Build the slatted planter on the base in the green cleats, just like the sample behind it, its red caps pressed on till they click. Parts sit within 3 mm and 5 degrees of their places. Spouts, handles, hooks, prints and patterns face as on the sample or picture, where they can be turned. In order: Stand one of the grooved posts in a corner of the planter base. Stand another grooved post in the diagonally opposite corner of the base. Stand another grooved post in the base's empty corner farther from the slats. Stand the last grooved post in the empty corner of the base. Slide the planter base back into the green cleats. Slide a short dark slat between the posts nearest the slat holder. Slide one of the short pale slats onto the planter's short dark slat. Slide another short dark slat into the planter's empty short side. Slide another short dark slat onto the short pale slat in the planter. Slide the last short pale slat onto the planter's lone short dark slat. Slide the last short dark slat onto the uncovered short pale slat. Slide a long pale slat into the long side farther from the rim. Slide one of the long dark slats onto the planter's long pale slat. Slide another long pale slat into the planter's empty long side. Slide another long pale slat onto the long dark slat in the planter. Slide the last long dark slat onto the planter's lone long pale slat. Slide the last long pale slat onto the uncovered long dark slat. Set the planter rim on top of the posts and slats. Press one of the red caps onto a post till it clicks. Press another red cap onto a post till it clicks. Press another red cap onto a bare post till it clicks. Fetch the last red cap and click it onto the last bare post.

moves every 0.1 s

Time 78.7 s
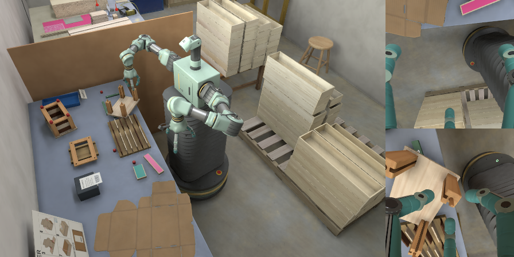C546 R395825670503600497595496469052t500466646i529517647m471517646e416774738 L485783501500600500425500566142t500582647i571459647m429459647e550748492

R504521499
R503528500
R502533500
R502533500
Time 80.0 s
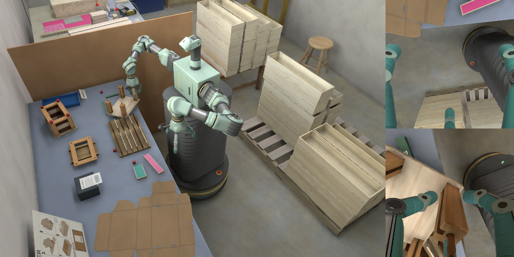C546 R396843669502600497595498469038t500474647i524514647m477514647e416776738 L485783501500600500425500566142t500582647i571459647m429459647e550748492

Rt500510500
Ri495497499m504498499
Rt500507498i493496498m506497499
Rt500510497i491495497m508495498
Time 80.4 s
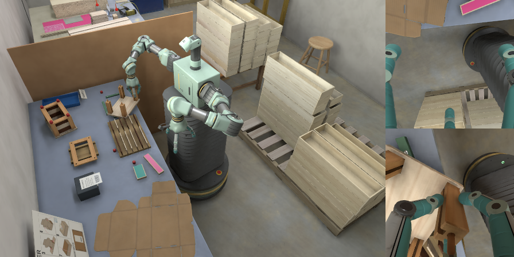C546 R396842669502600497595498469028t500482648i520512647m480512647e416776738 L485783501500600500425500566142t500582647i571459647m429459647e550748492

Rt500512495i489494496m510494497
Rt500513494i488493495m511493496
Rt500513493i487491493m512492494
hold
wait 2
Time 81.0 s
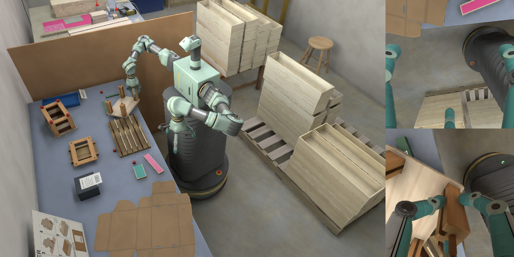C546 R396842669502600497595497469025t500485647i519512647m480512648e416776738 L485783501500600500425500566142t500582647i571459647m429459647e550748492

R499499503500498501500
R496499507500495501500
R493499510500492501500
R493499511500491500500
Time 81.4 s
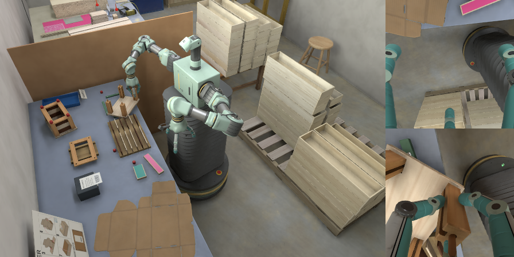C546 R395843671501600497596498473025t500485646i519512647m480512647e417776739 L485783501500600500425500566142t500582647i571459647m429459647e550748492

R493499510500492500500
R493500510500492500500
R492500510500493501500
R492500510500493501500
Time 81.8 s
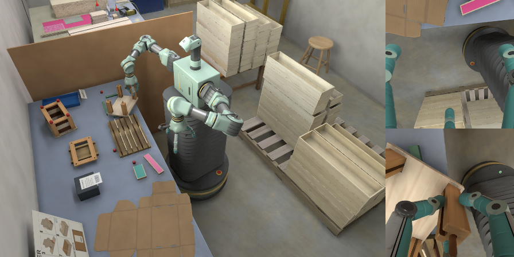C546 R392843674502600497599498483025t500485646i519512647m480512647e419777740 L485783501500600500425500566142t500582647i571459647m429459647e550748492

R493499509500494501500
R494499508500494500500
hold
hold
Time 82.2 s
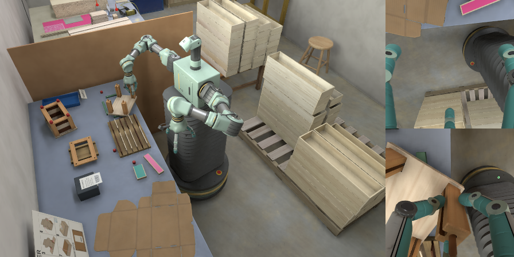C546 R389843677502600497599498490025t500485646i519512647m480512647e420777741 L485783501500600500425500566142t500582647i571459647m429459647e550748492

hold
hold
R497499503501497501500
R494499505501495501500
R490500507501493501500
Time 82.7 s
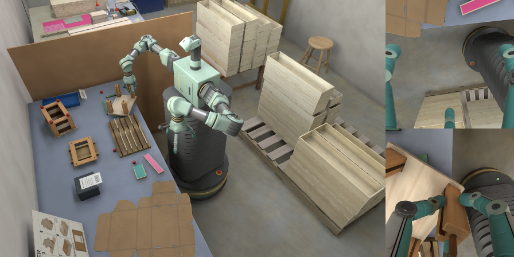C546 R389843678501600498600498492025t500485646i519512647m480512647e420777741 L485783501500600500425500566142t500582647i571459647m429459647e550748492

R490500507500493501500
R490499507501492501500
R490499506501492501500
R490499506501492501500
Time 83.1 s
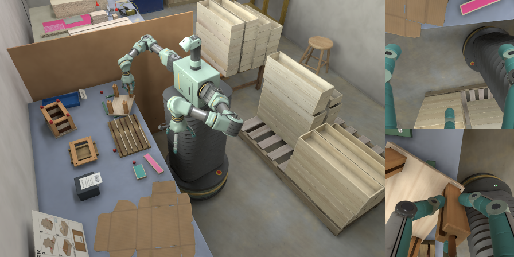C546 R385843680501600499600499502025t500485646i519512647m480512647e420777741 L485783501500600500425500566142t500582647i571459647m429459647e550748492

R489499505501492501500
R488499505501491501500
R487499505501490501500
R487499504500489500500
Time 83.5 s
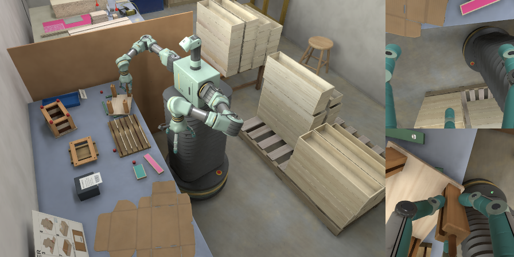C546 R381843682500600500599500510025t500485646i519512647m480512647e419777741 L485783501500600500425500566142t500582647i571459647m429459647e550748492

R487499504500489500500
R486499504500489500500
R486499504500490500500
R486499504500491500500
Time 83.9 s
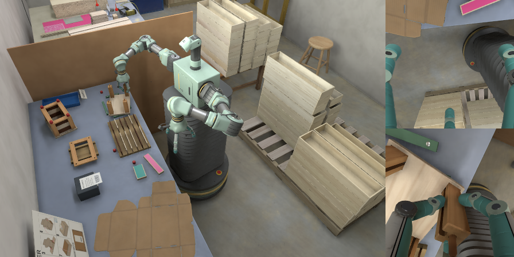C546 R376843684501600500597499525025t500485646i519513647m480512647e418776739 L485783501500600500425500566142t500582647i571459647m429459647e550748492

R487499503500491500500
R487499503500491499500
R488499502500491499500
R488499502499493499500
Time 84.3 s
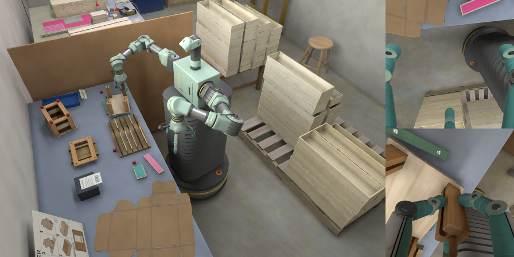C546 R371843685502600500594498535025t500485646i519513647m480511647e416776738 L485783501500600500425500566142t500582647i571459647m429459647e550748492

R489499502499493499500
R489499502499494498500
R490499502500494498500
R490499502500495498500
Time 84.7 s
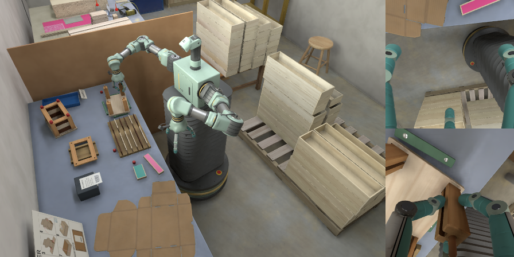C546 R367843685504600499591496542025t500485646i518513647m479511647e413776736 L485783501500600500425500566142t500582647i571459647m429459647e550748492

R492499501500495498500
R495499501t500500501i500496500m504499499
Rt500499501i500494500m506498498
Ri499492499m509497497
